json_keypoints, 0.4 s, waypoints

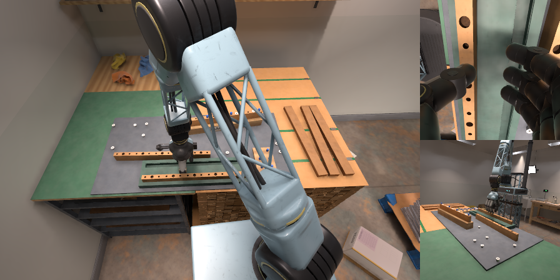R 510 261 113, -3 1 -100, 100 -7 -3, 33, tips 0 -29 176, 30 27 178, 0 27 178, -30 27 178. Camera 14 195 939, 60 -7 -80, -11 -99 0
{"arm": {"points": [513.7, 259.7, 233.1, 483.6, 262.4, 113.9, 536.6, 258.7, 112.3], "thumb": [0.0, -29.4, 175.7], "index": [30.3, 27.1, 178.4], "middle": [0.0, 27.1, 178.4], "ring": [-30.3, 26.6, 178.3]}}

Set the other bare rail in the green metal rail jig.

{"arm": {"points": [643.6, 372.6, 217.0, 592.3, 378.5, 105.4, 644.1, 373.7, 94.1], "thumb": [0.0, -29.4, 175.6], "index": [30.3, 26.9, 178.3], "middle": [0.0, 26.5, 178.3], "ring": [-30.3, 26.5, 178.2]}}
